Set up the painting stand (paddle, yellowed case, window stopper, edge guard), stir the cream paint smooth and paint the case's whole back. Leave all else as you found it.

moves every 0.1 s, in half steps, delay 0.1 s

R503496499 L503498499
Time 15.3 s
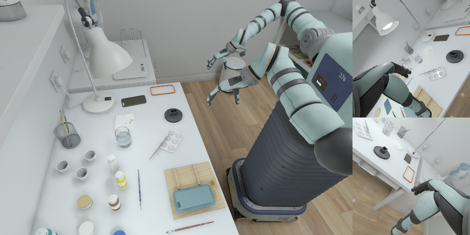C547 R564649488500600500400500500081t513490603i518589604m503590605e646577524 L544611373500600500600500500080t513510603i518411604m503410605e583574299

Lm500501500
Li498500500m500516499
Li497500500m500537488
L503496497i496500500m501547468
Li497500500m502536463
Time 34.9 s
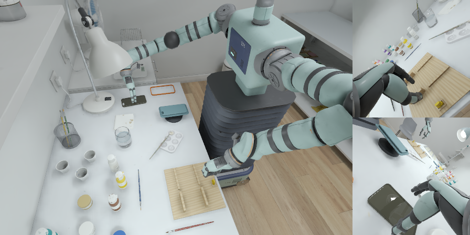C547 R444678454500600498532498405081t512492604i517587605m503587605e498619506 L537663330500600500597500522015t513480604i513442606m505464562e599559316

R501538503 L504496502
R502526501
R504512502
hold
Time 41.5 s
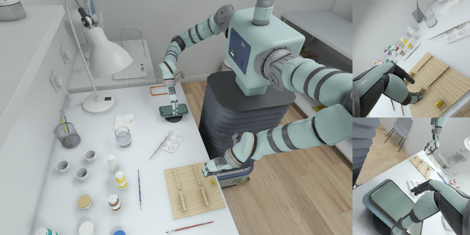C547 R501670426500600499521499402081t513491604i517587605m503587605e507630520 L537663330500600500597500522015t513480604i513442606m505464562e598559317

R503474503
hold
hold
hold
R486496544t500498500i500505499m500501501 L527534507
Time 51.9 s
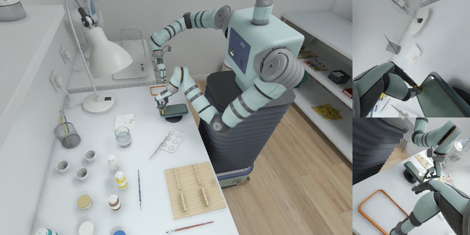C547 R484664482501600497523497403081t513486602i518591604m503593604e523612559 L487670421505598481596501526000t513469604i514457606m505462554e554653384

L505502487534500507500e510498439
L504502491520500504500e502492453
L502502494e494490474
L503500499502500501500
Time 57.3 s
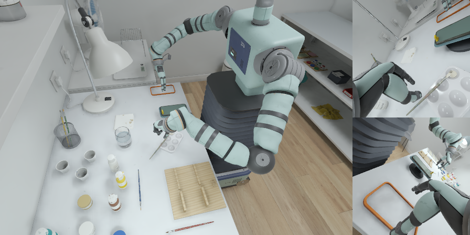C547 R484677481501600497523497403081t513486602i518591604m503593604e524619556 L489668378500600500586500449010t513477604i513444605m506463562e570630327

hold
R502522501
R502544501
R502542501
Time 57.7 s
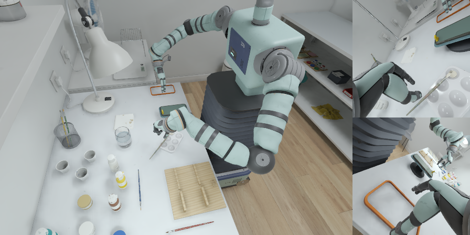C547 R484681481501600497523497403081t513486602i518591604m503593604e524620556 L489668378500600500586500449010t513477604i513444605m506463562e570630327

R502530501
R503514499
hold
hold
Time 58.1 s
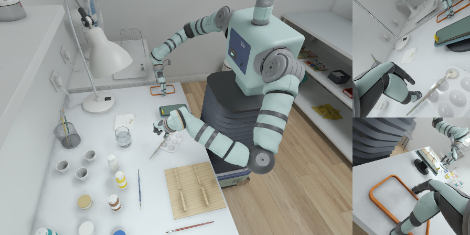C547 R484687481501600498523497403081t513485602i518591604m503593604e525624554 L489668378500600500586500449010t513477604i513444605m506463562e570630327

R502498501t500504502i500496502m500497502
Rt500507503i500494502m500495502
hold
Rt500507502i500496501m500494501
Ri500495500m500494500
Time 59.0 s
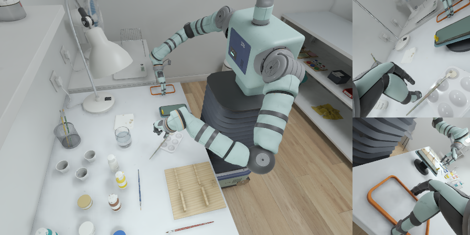C547 R484686481501600497523497403081t513489603i517582605m503587604e525624554 L489668378500600500586500449010t513477604i513444605m506463562e570630327

Rm500493501
hold
Rm500494500
hold
Rm500494500
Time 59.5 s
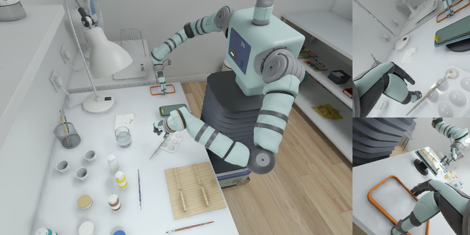C547 R484686481501600497523497403081t513490603i517583605m503583605e525624554 L489668378500600500586500449010t513477604i513444605m506463562e570630327

Rt500507502i500498501m500498501
Rt500511503i500496501m500498501
hold
Rt500510502
Rt500509502
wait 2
Lt500501500i500498500
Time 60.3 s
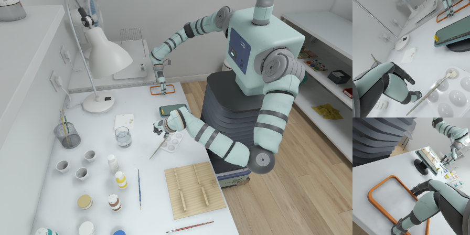C547 R484686482501600497523497403079t513492604i518582606m503583605e525624554 L489668378500600500586500449010t513477604i513444605m506463562e570630327

Lt500508502i499490502
Lt500520502i499478501
Lt500528500i500472499
Lt500526497i501477497
hold
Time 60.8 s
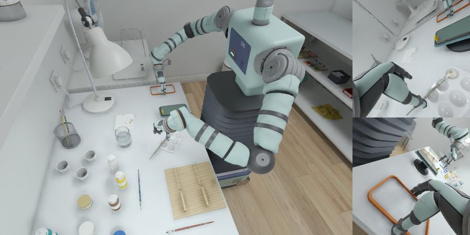C547 R484686482501600497523497403079t513492604i518582606m503583605e525624554 L489668378500600500586500449044t513499606i512420606m506463562e570630327

hold
hold
hold
R503482499 Lt501492500i500505501
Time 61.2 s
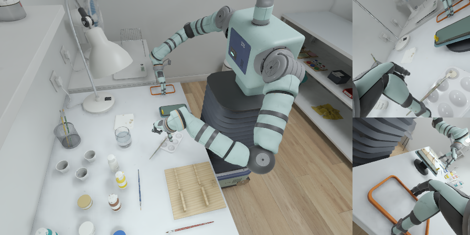C547 R484686482501600497523497403079t513492604i518582606m503583605e525624554 L489668378500600500586500449060t512510603i513412604m506463562e570630327

R504460495 L502498501t501488497i500511497
R507440477m500496500 Lt500485490i500511494
R515428459 Lt500487487i500512487
R522426442 Lt500489490i500510489
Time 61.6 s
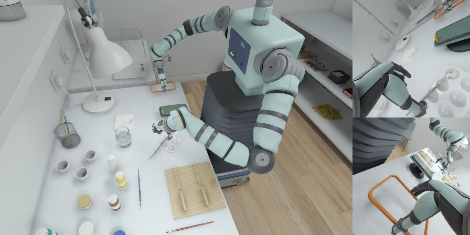C547 R485677478501600498522497403078t513493604i518583606m503583605e524621555 L489668378500600500586500449039t513496598i513424601m506463562e570630327

R525430428 Lt500489495i500510493
R529448414 Lt501490498i501510498
R532468405 Lt501489499i501511500
R535486400 Lt500498499i500502499
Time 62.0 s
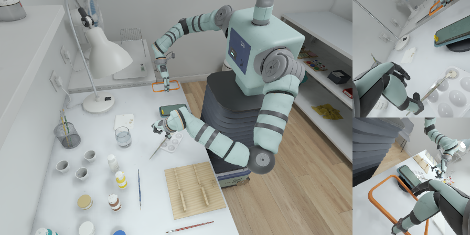C547 R491664461501600498522498403078t513492604i518583606m503583605e516617550 L489668378500600500586500449020t514483591i514437592m506463562e570630327

R536494396e465536423 Lt500493497i501507496m500500498
R537498394 Lt500503500i501503500m499500500
R535500400497502501500 Lt500500501
R530512415 Lt501500501i500501502m500500501
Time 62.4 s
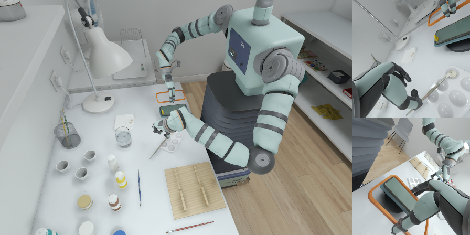C547 R498664438501600498522498403078t513492604i518583606m503583605e508623534 L489668378500600500586500449013t514479590i515444590m505463562e570630327

R524522436
R514516467 Lt500492497i501509496m500500499
R506504492 Lt500499500i499500500m500500501
R502498501 Lm500500501
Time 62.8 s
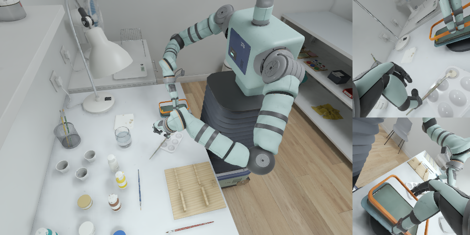C547 R502667426501600497522497402078t513492604i518583606m503583605e506628521 L489668378500600500586500449007t514476589i515448590m505463562e570630327

Lt500502501i499496502m500500501
hold
hold
R501498503t500507501i500495500
R500498504
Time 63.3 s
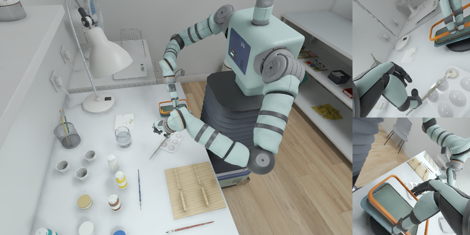C547 R502667426501600497522497402078t513493604i518583606m503583605e506628521 L489668378500600500586500449010t514477590i514445592m505463563e570630327

hold
hold
hold
R502512501500500506500
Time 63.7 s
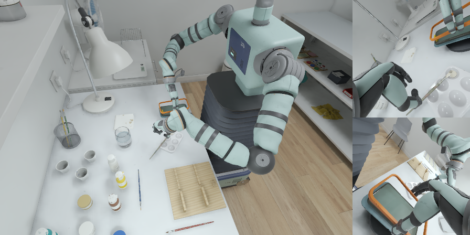C547 R502667426501600497522497402078t513492604i518582605m503582605e506628521 L489668378500600500586500449010t514477590i514445592m505463563e570630327

R504526502501500513500
R504526502500500511500
R504522502500500506500
R503520503
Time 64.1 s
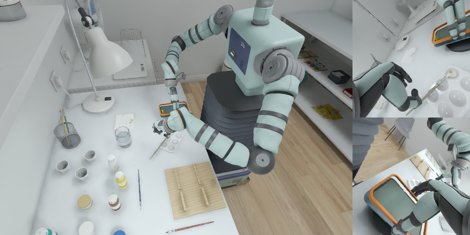C547 R502673426494600497522498402078t513492604i518582605m503582605e508631521 L489668378500600500586500449010t514477590i514445592m505463563e570630327

R501514503
hold
R502500501
hold
hold
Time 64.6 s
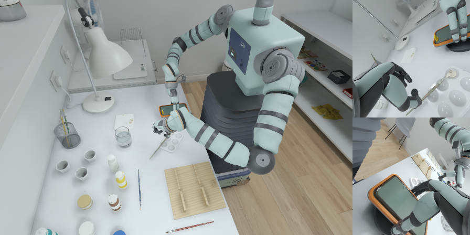C547 R502675426493600497522499402079t513492603i518582605m503583605e509633522 L489668378500600500586500449010t514477590i514445592m505463563e570630327

Rt500506501i500497501m500498500
Rt500502500i500499500m500499500
Rt500499500i500501500m500501500
Rt500499500i500501500m500501500
Rt500498500i500502500m500502500
Rt500498500i500502500m500503500
Rt500496499i500506499m500506500
Rt500493497i500510497m500510498
Rt500496498i500508497
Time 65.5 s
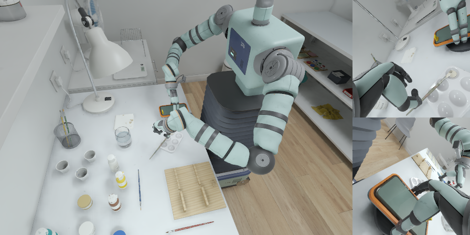C547 R502676426493600497522499402081t513487602i518588604m503588605e509633522 L489668378500600500586500449010t514477590i514445592m505463563e570630327

Ri500504498
hold
hold
hold
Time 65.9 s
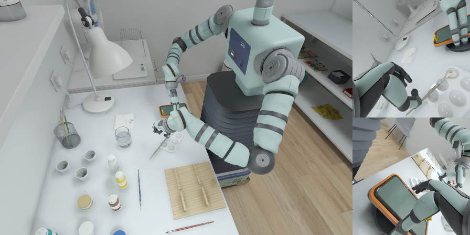C547 R502676426493600497522499402081t513484601i518594602m503594603e509633522 L489668378500600500586500449010t514477590i514445592m505463563e570630327

hold
hold
hold
R502496501
R502486501
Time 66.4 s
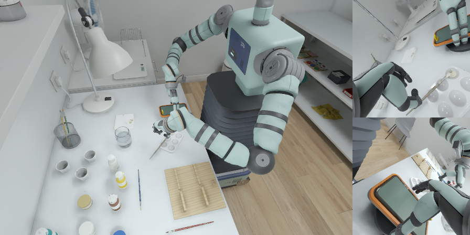C547 R502676426493600497522499402081t513484601i518594602m503595603e509633522 L489668378500600500586500449010t514477590i514445592m505463563e570630327

R502472501
R502452501
R502442501
R501460503
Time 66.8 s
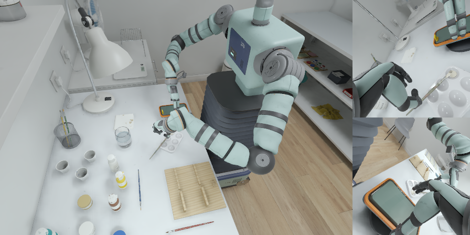C547 R502668426493600497522499402081t513484601i518594602m503595603e507630522 L489668378500600500586500449010t514477590i514445592m505463563e570630327

hold
hold
hold
R488492540501500498500e509494532 L501534503
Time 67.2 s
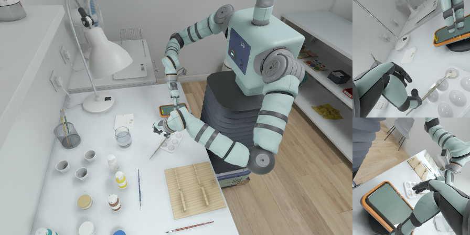C547 R502665426493600497522499402081t513484601i518594602m503595603e505627522 L489668378500600500586500449010t514477590i514445592m505463563e570630327

R475486578 L501566503
R471486592501500498500 L503546503
R469486591502500496500
R469486591502500496500 L502498501
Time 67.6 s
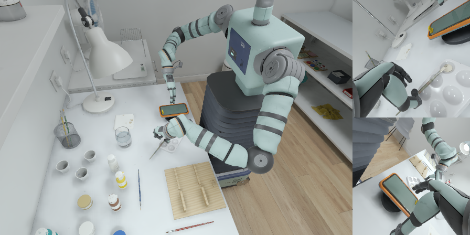C547 R496663442495600498522499402081t513484601i518594602m503595603e508623534 L489678378500600500586500449010t514477590i514445592m505463563e572634330

R470486589502500496500
R470486589502500496500
R470488589503500497500
R470486589503500497500
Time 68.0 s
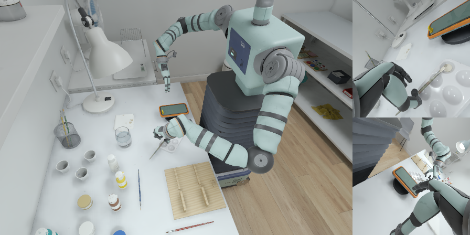C547 R489660462497600498522499402081t513484601i518594602m503595603e514615549 L489678378500600500586500449010t514477590i514445592m505463563e572634330

R470486589502500496500
R470486589502500496500
R471486581
R484492550503500499500
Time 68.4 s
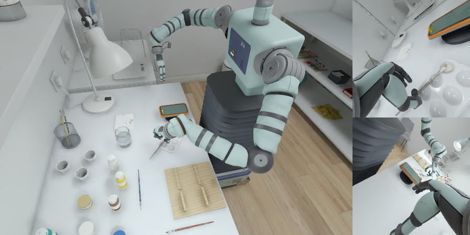C547 R482658482500600499522499402081t513484601i518594602m503595603e521607559 L489678378500600500586500449010t514477590i514445592m505463563e572634330

R498496516
hold
hold
hold
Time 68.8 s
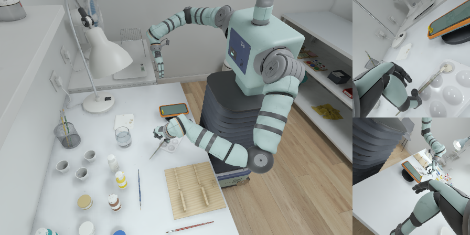C547 R481657486500600500522500402081t513484601i518594602m503595603e522605561 L489678378500600500586500449010t514477590i514445592m505463563e572634330

hold
R503498499
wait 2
L503522499
R503498499 L503542499
L503538499
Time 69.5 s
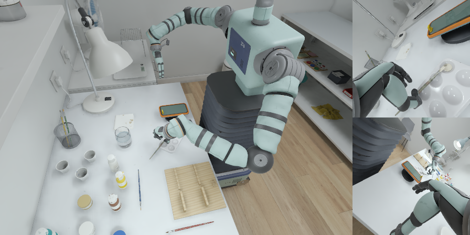C547 R481657486500600500522500402081t513484601i518594602m503595603e522605561 L489680378500600500586500449010t514477590i514445592m505463563e573635330

L502526501
L502512501
hold
hold
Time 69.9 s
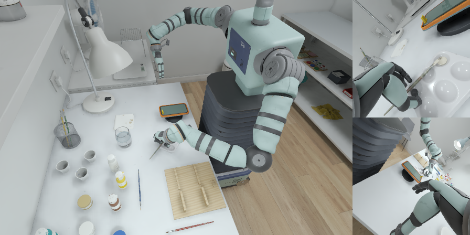C547 R481657486500600500522500402081t513484601i518594602m503595603e522605561 L489686378500600500586500449010t514477590i514445591m505463563e573638332

Lt500498500i500503500
Lt500495500i500505500
hold
Li500505500
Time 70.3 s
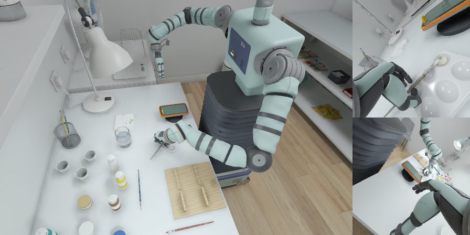C547 R481657486500600500522500402081t513484601i518594602m503595603e522605561 L489687378500600500586500449006t514474590i515448591m505463563e573638332

Li500504500
Lt500499500i500504500
Lt500498500i500504500
Lt500497500i500504500
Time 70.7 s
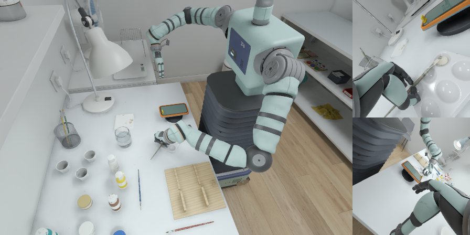C547 R481657486500600500522500402081t513484601i518594602m503595603e522605561 L489687378500600500586500449001t514472590i515453591m505463563e573638332

Lt500496500i500504500
Lt500500499i500501500
Lt500498498i500502498m500500498
Lt501497498i501503498m500500497
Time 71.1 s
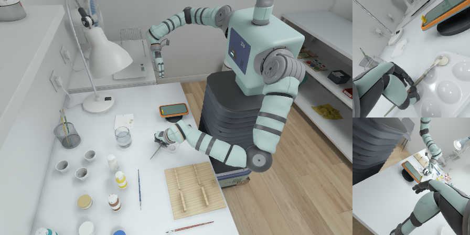C547 R481657486500600500522500402081t513484601i518594602m503595603e522605561 L489686378500600500586500449000t514471591i516455592m505464563e573638332

Lt501496498
Lt501496499m500500497
Lm500500497
hold
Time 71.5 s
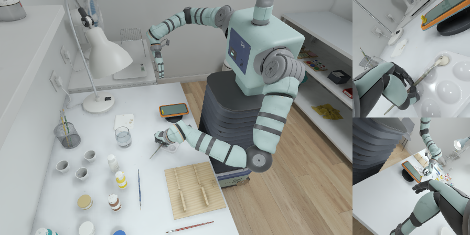C547 R481657486500600500522500402081t513484601i518594602m503595603e522605561 L489687378500600500586500449000t515470590i516455591m505463559e573638332

Lm500500497
hold
L503490499
L503482499m500499498
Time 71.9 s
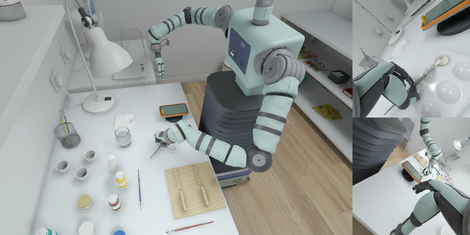C547 R481657486500600500522500402081t513484601i518594602m503595603e522605561 L489686378500600500586500449000t515470590i516455591m505463556e573638332

L502480501
L504478502497498501500
L510478506483490504500
L515476511468480509500
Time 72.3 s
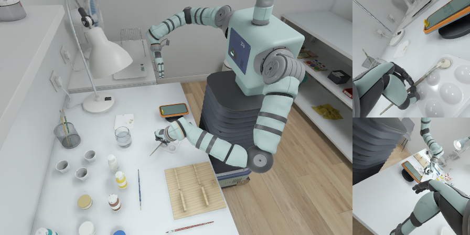C547 R481657486500600500522500402081t513484601i518594602m503595603e522605561 L489682378499600497587499450000t515469590i516455591m505462554e573636331

L517474511462476513500e499528528
L520472510461476512500e496534537
L520474510461476512500
L519476512461476512500i500504498
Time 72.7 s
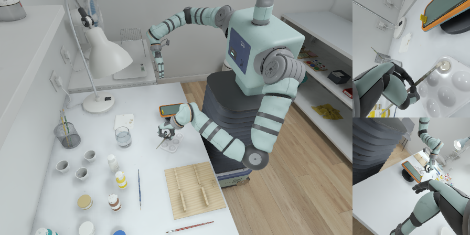C547 R481657486500600500522500402081t513484601i518594602m503595603e522605561 L493677379494595469594495467000t515469590i516455591m505462554e573642336

L519476512459476511500
L519476512459476511500
R503496499 L519476512459476511500
L518478509461478510500
